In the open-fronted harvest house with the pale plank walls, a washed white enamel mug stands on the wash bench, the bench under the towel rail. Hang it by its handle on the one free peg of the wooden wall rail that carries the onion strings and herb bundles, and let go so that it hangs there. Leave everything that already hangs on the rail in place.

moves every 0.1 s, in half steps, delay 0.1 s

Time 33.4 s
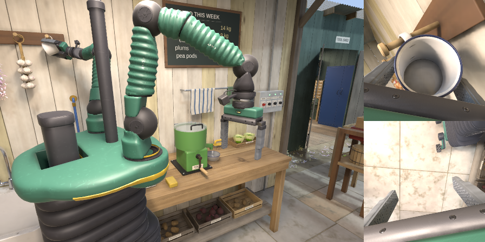C514 R547565391500600500433500574110e477462396 L277453577403480513496569572099e395471507

L579512485
L596516480502500501511
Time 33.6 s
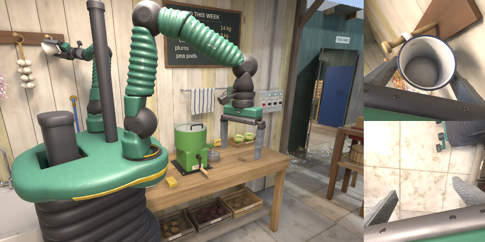C514 R547565391500600500433500574110e477462396 L282454576403480514496569572099e397470505

L601518477
L598524472
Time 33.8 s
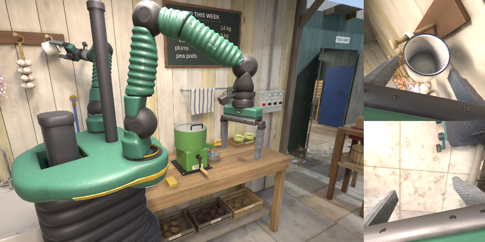C514 R547565391500600500433500574110e477462396 L292456574403479514496569573099e400467499

L591528464
L579530460
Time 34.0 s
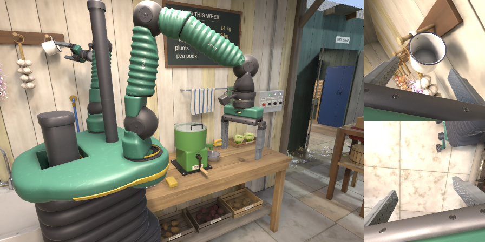C514 R547565391500600500433500574110e477462396 L305459571403479514496569573105e401463488

L560528461
L539520469
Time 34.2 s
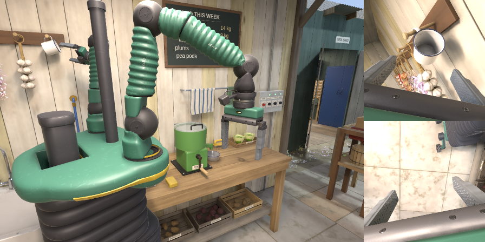C514 R547565391500600500433500574110e477462396 L312462568403479514496569573110e400462484

L517508485
hold
